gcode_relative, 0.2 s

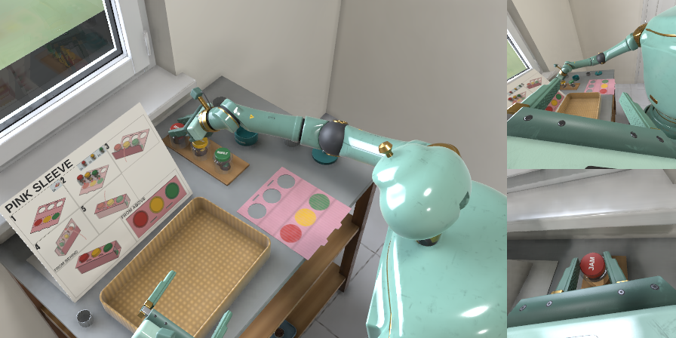R 821 -384 75, 83 -6 -55, -7 -100 0, 44. L 477 205 338, -7 -98 -17, -90 13 -41, 110. Base. Camera 243 558 1189, 22 -60 -77, -94 -34 -1

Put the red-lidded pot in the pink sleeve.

T1 G91 G1 X0.4 Y-0.1 Z15.5 A0.0 B0.0 C0.0 S36.0
